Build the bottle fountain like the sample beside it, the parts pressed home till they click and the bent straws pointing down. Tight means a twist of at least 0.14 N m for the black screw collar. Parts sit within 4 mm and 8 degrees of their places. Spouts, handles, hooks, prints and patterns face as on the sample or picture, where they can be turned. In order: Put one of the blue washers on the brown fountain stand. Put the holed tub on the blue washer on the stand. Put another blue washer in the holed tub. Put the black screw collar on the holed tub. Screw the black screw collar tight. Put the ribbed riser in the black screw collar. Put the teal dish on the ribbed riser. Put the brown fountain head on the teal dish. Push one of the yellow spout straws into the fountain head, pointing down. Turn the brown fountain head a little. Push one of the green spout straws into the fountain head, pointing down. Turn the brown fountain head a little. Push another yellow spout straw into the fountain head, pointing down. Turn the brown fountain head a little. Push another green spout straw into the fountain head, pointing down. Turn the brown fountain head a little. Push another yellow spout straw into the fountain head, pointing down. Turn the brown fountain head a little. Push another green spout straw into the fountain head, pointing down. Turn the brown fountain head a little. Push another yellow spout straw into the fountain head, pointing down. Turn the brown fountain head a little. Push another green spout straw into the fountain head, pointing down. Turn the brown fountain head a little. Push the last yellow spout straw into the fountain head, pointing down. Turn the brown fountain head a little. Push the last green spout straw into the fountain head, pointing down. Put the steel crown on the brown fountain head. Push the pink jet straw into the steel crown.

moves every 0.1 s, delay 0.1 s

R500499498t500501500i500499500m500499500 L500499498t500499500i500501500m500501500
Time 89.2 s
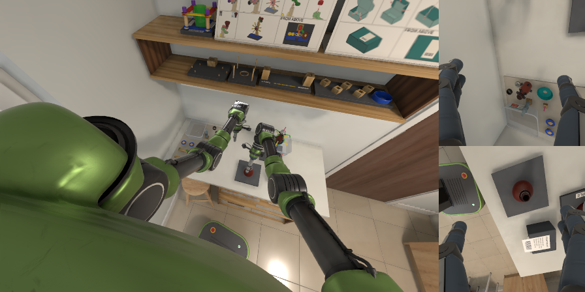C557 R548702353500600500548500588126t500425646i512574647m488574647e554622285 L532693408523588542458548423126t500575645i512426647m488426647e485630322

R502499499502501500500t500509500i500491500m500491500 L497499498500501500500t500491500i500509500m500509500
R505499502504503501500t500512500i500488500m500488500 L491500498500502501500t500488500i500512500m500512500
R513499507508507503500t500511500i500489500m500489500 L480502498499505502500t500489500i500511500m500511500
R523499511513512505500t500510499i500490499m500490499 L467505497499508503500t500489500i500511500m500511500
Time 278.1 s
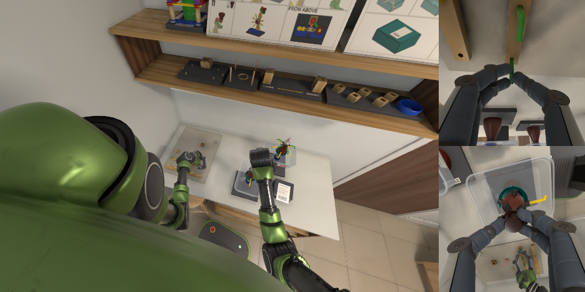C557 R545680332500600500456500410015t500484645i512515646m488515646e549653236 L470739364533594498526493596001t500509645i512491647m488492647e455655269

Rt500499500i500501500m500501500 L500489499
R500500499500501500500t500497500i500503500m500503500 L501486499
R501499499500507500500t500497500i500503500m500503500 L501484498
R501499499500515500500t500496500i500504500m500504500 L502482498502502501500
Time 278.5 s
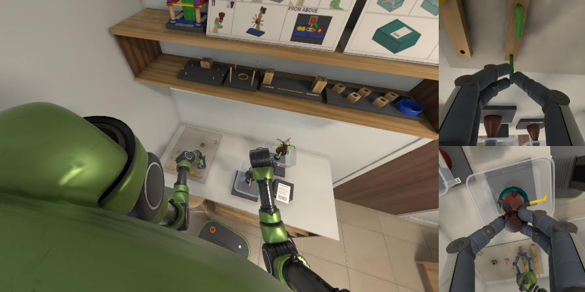C557 R545680332500600500456500410019t500482645i512517646m488517646e549653236 L470736364533594498526493596001t500509645i512491647m488492647e455655268

R501498498500520500500 L505478497504506503500
R500498498501523500500m500503500 L510473496508510505500
R500499498501524500500m500501500 L518471495512517507500t500494498i500507497
R500499498500524500500t500499500i500501500m500501500 L527472492515522508500
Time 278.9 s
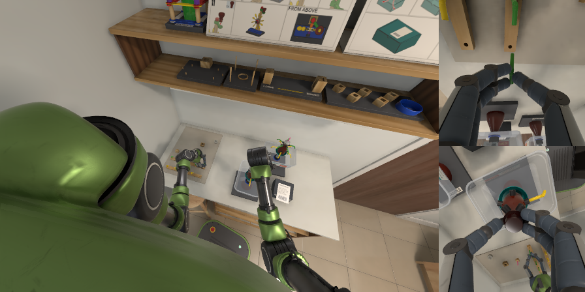C557 R546679332500600500440500420026t500478645i512521646m488521646e548652237 L471730364530595500531490595001t500509645i512491647m488492647e455655264

R501499498500524500500 L536475490518527509500
R501499499500524500500i500501500m500501500 L543478488519529510500
R501500499500524499500 L548480485520530510500
R500499498500523499500t500504500i500496500m500496500 L550482483520530509500
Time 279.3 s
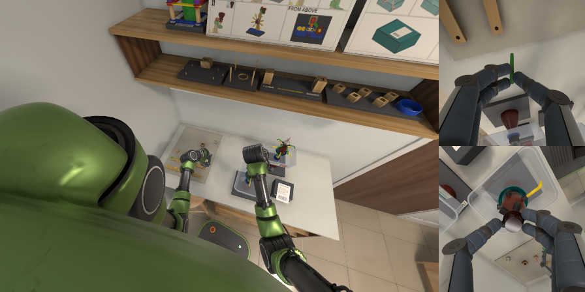C557 R546679332500600500420500440028t500477645i512522646m488522646e547651241 L481721362522597511556478580001t500509645i512491646m488492646e455655257

R500499498500516500500i500495500 L549482480521530508500
R500499498500509500500t500504500 L548481478522530507500
Rt500505500i500495500m500496500 L545480475523529506500
Ri500495500m500496500 L542479473524529506500
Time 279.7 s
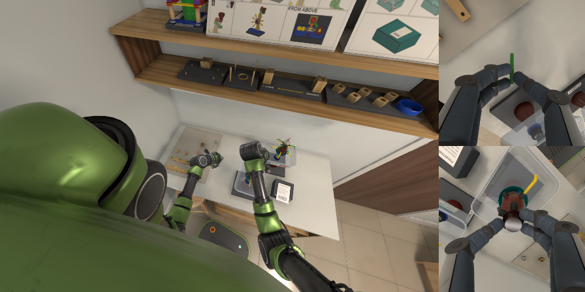C557 R546679332500600500410500457021t500481645i512518647m488519646e546650243 L497716356518595527582471550001t500509645i512491646m488492646e451654250

Rt500499500i500500499m500495500 L537478470524528505500
Rt500507497i500494498m500495498 L533477467525528505500
R500501499t500516493i500488495m500489495 L529475464525528504500
Rt500518492i500487495m500488495 L525474462525528503500
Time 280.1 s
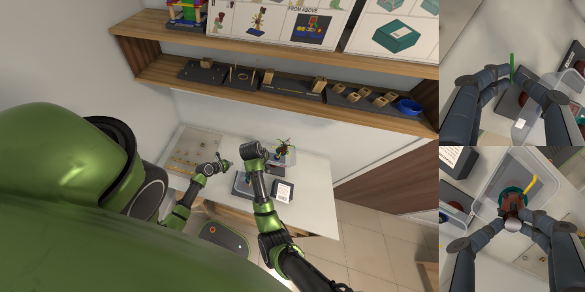C557 R546679332500600500409500458018t500482645i512517646m488517647e546650244 L510709348523586545594468513001t500509645i512491646m488492646e444652243

R500501499t500515494m500489496 L522473460525528502500
L519473459525528501500
L517473458526528500500
Rt500517493i500487495m500487495 L515473458526529499500
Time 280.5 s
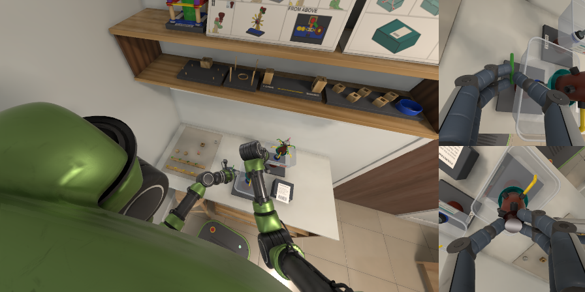C557 R546680332500600500409500458015t500484644i512516646m488516646e546650244 L518700336536573558593473475001t500509645i512491646m488492646e436648236

Rt500519491i500485494m500485494 L513475460526528499500
Rt500521490i500483493m500483493 L513476464526528498500
L513480470525527497500
Rt500520491 L513484478524525497500
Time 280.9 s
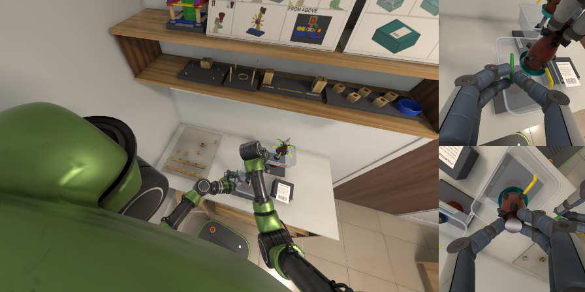C557 R546680332500600500409500458015t500484644i512515646m488516646e546650244 L523691323556555562580485441001t500509645i512491646m488492646e430644230

L513489488521521498500
L513493496517516498500
L512497501511510499500
L509499503
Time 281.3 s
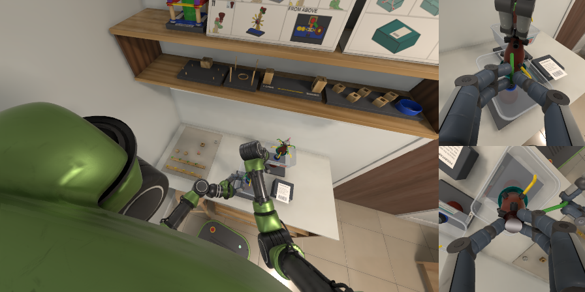C557 R546680332500600500409500458015t500484644i512515646m488516646e546650244 L527687318572538558562501422001t500509645i512491646m488492646e431644229

L505499502503503500500
hold
hold
L501500499500500500500
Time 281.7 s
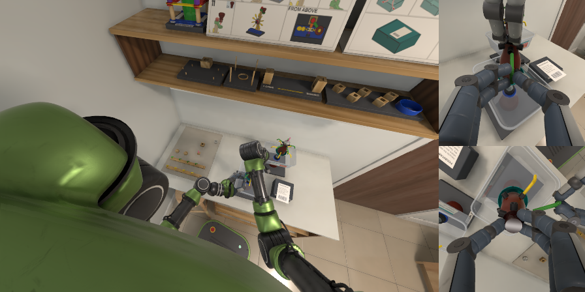C557 R546680332500600500409500458015t500484644i512515646m488516646e546650244 L530686319575535556558504419001t500509645i512491646m488492646e433645231

hold
hold
hold
L500500501500501501500
L499500503499502502500
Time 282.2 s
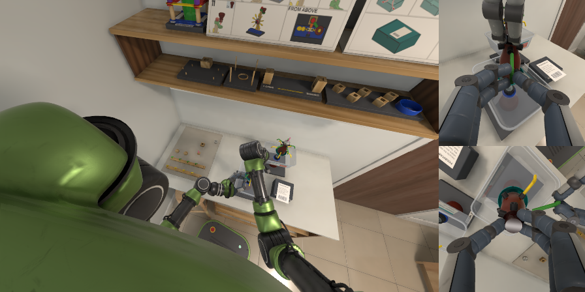C557 R546680332500600500409500458015t500484644i512515646m488516646e546650244 L530687319575535556558504419001t500509645i512491646m488492646e433645231

L500500504
L501499503
L503499502
L503500502
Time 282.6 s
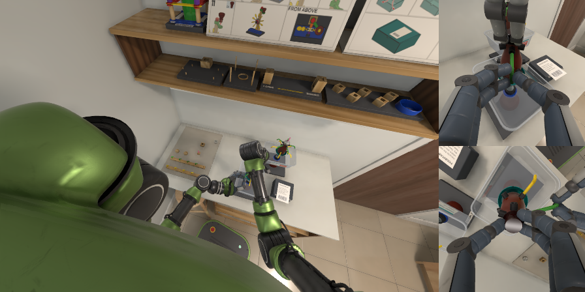C557 R546680332500600500409500458015t500484644i512515646m488516646e546650244 L530687320576536554557505418001t500509645i512491646m488492646e435646232

L504500502
L504500502
hold
hold
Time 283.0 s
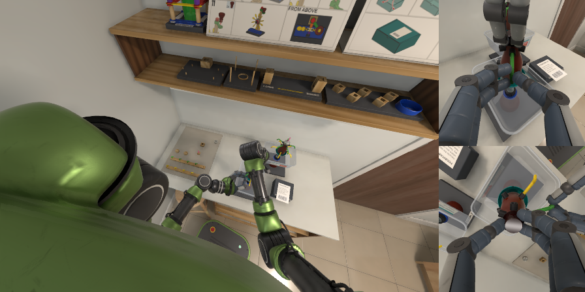C557 R546680332500600500409500458015t500484644i512515646m488516646e546650244 L531687321576537554556505418001t500509645i512491646m488492646e435647234

hold
hold
L502499500t500489495i500510496m500510496
L503499501t500485493i500513494m500512494
L506499503m500512494
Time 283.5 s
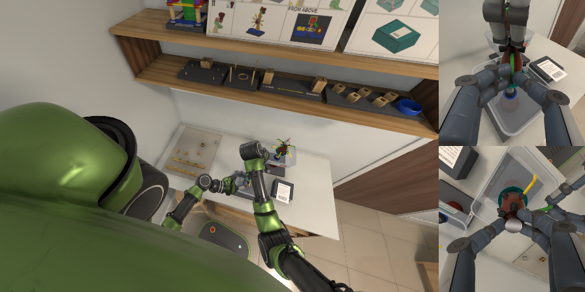C557 R546680332500600500409500458015t500484644i512515646m488516646e546650244 L531687322576537554556505418000t500509645i512492646m488492646e435647234

L507499504i500513494m500513494
L507499504500499501500
L506499504
hold
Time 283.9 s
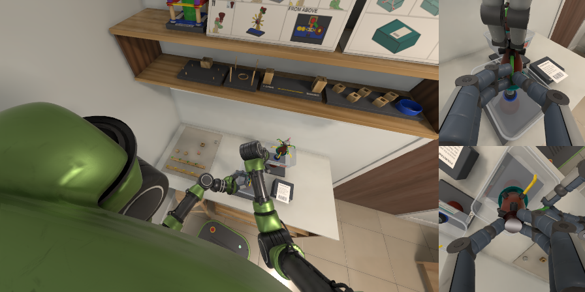C557 R546680332500600500409500458015t500484644i512515646m488516646e546650244 L533687323575537554557505418000t500509645i512492646m488493646e435648236

hold
hold
Ri500485494m500483493 L502500500
L499500499t500489495i500509496m500509496
L499500498t500496499i500503499m500503499
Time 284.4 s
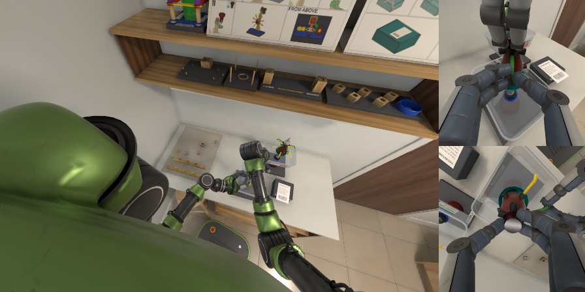C557 R546680332500600500409500458015t500484644i512515646m488516646e546650244 L533687323575537555557505418000t500509645i512492646m488493646e435648236

Lt500501500i500499500m500499500
Lt500502500i500498500m500498500
Lt500503500i500497500m500497500
Lt500504500i500496500m500496500
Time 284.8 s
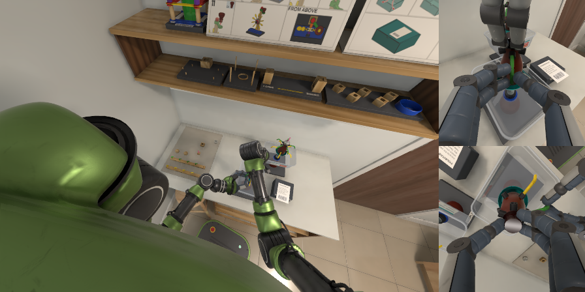C557 R546680332500600500409500458015t500484644i512515646m488516646e546650244 L533687322575537555557505418003t500511645i512490646m488491646e435648236

Lt500506500i500494500m500494500
hold
hold
hold
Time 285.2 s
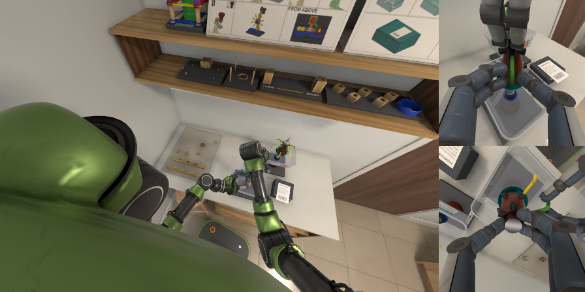C557 R546680332500600500409500458015t500484644i512515646m488516646e546650244 L533687323575537555557505418015t500517645i512484646m488485646e435648236

hold
L498499497
L495498495
L491497493497499501500
R501500499500499500500 L487496492494497502500
R500500499500492500500 L486498495488493504500
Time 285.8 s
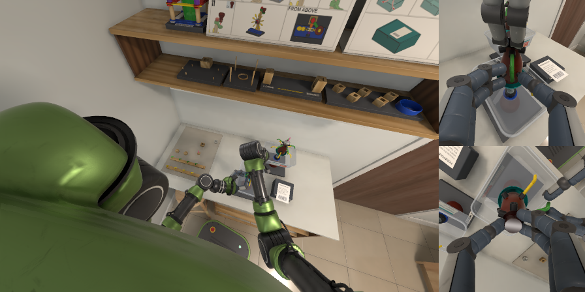C557 R546680332500600500409500458015t500484644i512515646m488516646e546650244 L531687322575538555557505418016t500517645i512484646m488484646e434647234

R500500500500485500500 L486502500482489506500
R500500500500479500500 L487508511477485508500
R501500499501476500500 L487514521474481509500
R501500499501475500500 L486520530473479510500
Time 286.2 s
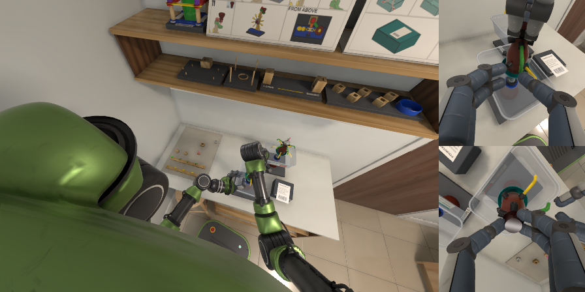C557 R546680332500600500415500447015t500484644i512515646m488516646e547651243 L527687322567551554565494425016t500517645i512484646m488484646e434646232

R500500500501475500500 L484525535473477510500
R500500500500475500500 L480527538473476509500
R500500500500475499500 L476529538473474508500
R500500500500475499500 L470528536473473506500
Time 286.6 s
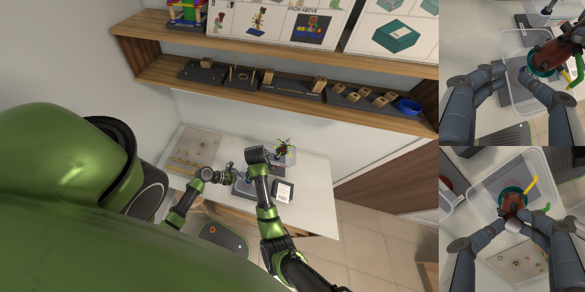C557 R545680332500600500433500426015t500484644i512515646m488516646e548652239 L521696332547573549583482446016t500517645i512484646m488484646e440650239

R500500499501477500500 L465528533474473505500
R500500499501483500500 L460527528474472503500
L456527524475472502500
L452525519476471500500
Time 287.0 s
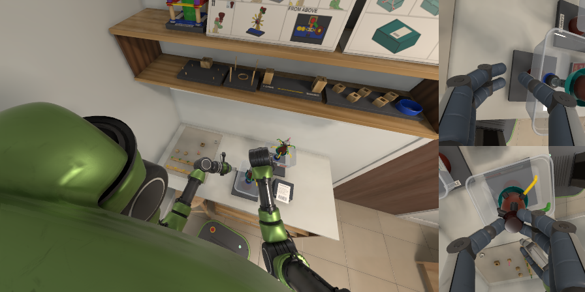C557 R545680332500600500454500411015t500484644i512515646m488516646e549652236 L510705344530589535595476480016t500517645i512484646m488484646e448653246

L448524516477470499500
L445523512479469498500
L443522509480469497500
L441521506482468496500
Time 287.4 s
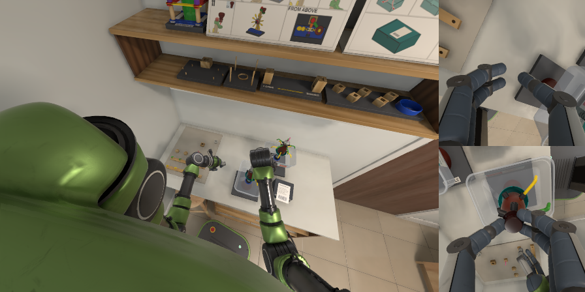C557 R545680332500600500457500410015t500484644i512515646m488516646e549653236 L494714349522596519595475518016t500517645i512484646m488484646e453654251

L439521504483467496500
L438520503485466496500
L438520502486466496500
L439520501487465496500
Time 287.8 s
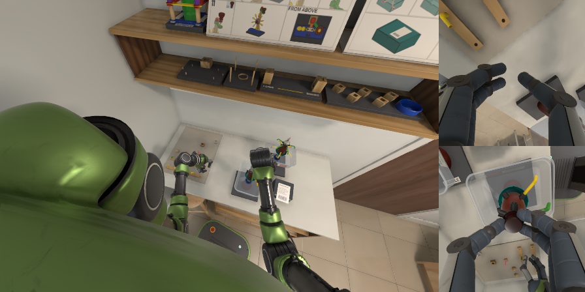C557 R545680332500600500457500410015t500484644i512515646m488516646e549653236 L474721351522597507580477556016t500517645i512484646m488484646e457654253

L441521500487465495500
L448521500488466495500
Ri500484494m500482492 L457521500488468494500
L471521499490474495500
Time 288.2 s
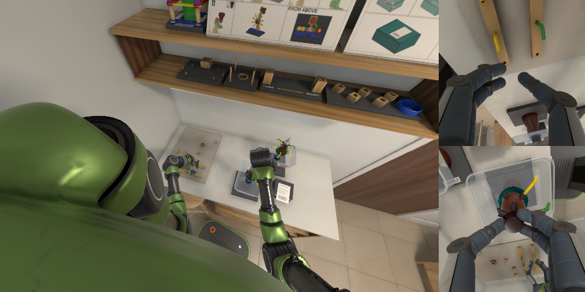C557 R545680332500600500457500410015t500484644i512515646m488516646e549653236 L455728352527596502551484585016t500517645i512484646m488484646e459655257

L483519499492480496500
L493515499495487497500
L498511499
hold
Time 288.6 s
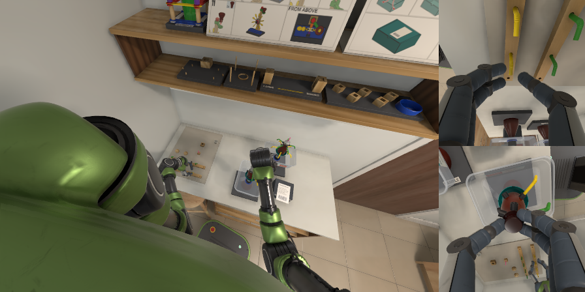C557 R546680332500600500457500410015t500484644i512515646m488516646e549653236 L448734351533595500527491596016t500517645i512484646m488484646e458655260

hold
L501500499
hold
hold
hold
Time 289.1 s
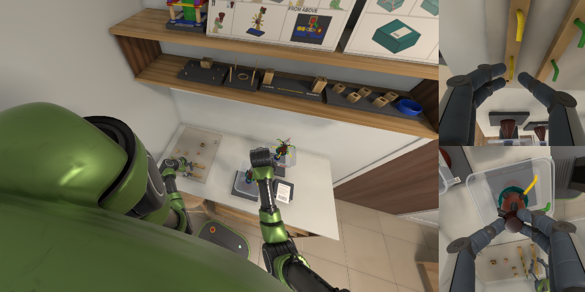C557 R545680332500600500457500410015t500484644i512515646m488516646e549653236 L448736351533594500524492597016t500517645i512484646m488484646e458655260

L502503499500501500500
L504507498500502500500
L505508498
L504507499500502500500
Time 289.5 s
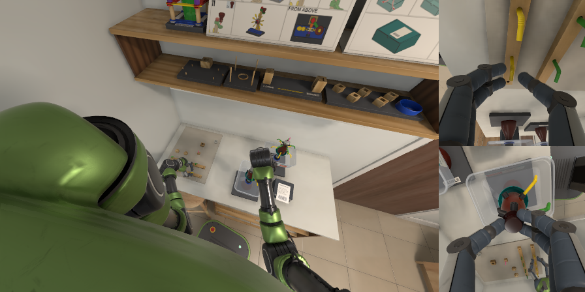C557 R545680332500600500457500410015t500484644i512515646m488516646e549653236 L448737351533594499526492596016t500517645i512484646m488484646e458655261

hold
hold
hold
Lt500497500i500503500m500504500
Lt500496500
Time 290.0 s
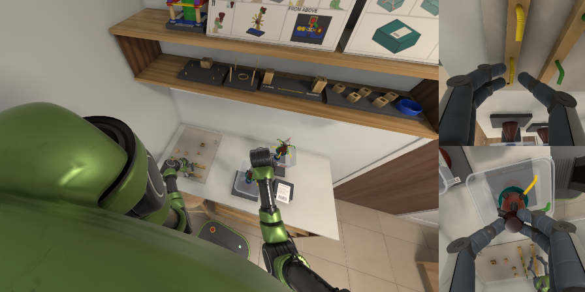C557 R545680332500600500457500410015t500484644i512515646m488516646e549653236 L449739351533594498527492596016t500517645i512484646m488484646e457655262

Lt500496500i500504500m500504500
Rt500519492 Lt500496500i500504500m500505500
Lt500496500m500505500
Lt500496500i500504500m500505500
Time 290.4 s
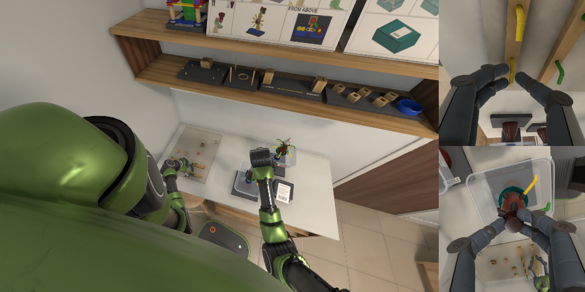C557 R545680332500600500457500410015t500484644i512515646m488516646e549653236 L449739351533594499527492596006t500512645i512488646m488490646e457655262

Lt500496500i500504500m500505500
Lt500501500m500501500
Lt500498499i500501500m500502499
Lt500494498i500502499m500504498
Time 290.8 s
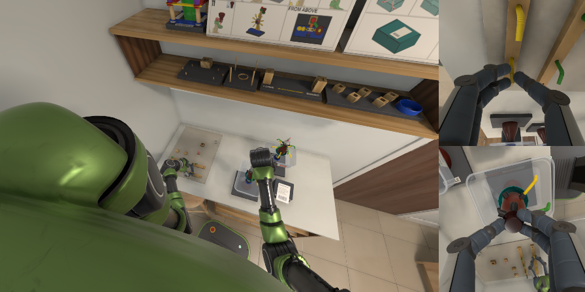C557 R545680332500600500457500410015t500484644i512515646m488516646e549653236 L449739351533594499527492596003t500511646i512491647m488492647e457655262

Lt500490496i500504498m500506497
hold
Li500506497m500507497
hold
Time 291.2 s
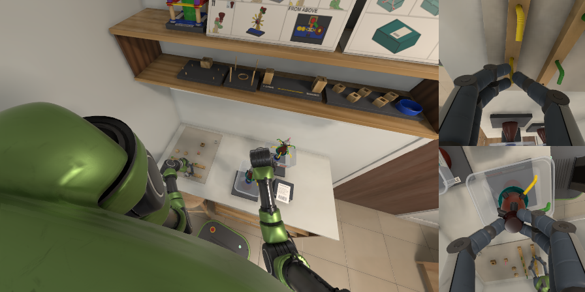C557 R545680332500600500457500410015t500484644i512515646m488516646e549653236 L449739351533594499527492596000t500509645i512490646m488493647e457655262

hold
Rt500510496i500492497m500490496 L500496499
Rt500499500i500499500m500499500 L500493499
R501499498t500498500i500501500m500501500 L500489499
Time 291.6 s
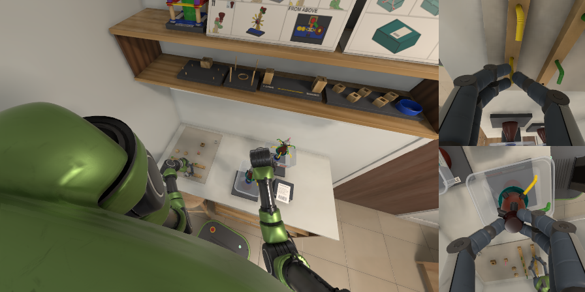C557 R545680332500600500457500410015t500484644i512516646m488516646e549653236 L449738351533594499527492596000t500509645i512491646m488493647e457655261

R501499498500501500500t500497500i500503500m500503500 L501486498
R501499498500507500500t500497500i500504500m500504500 L501484499
R501499499500515500500 L502482499500502501500
R500499498501520500500m500503500 L506477499502506502500
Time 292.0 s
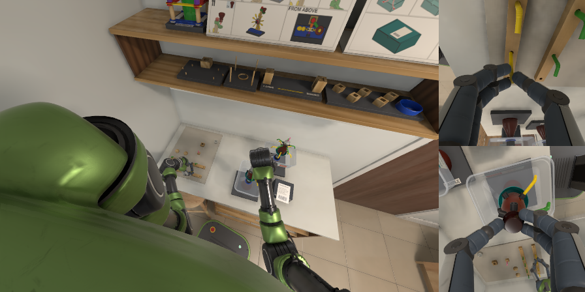C557 R546679332500600500453500412022t500480645i512519646m488519646e549653236 L449734351533594499527492596000t500509645i512491646m488493647e458655260

R500499499501523500500t500499500i500502500 L512473499504512504500
R500499498500524500500t500498500i500502500 L522470499506519506500
R500499498500525500500 L531471500508525507500
R501499498500525500500t500498500 L541475500509530508500
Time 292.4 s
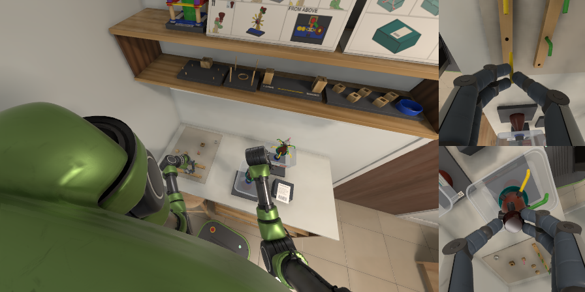C557 R546679332500600500433500426026t500478645i512521646m488522646e548652238 L453726351528596498541490591000t500509645i512491646m488493647e459655257

R501499499500525500500t500499501 L548479500510533509500
R501499499500524500500t500499501m500501501 L553483499511534509500
R500499498500523500500t500502501i500496501m500497501 L556485498512533508500
R500499498500517500500t500505500i500496500m500496500 L557486497513533507500
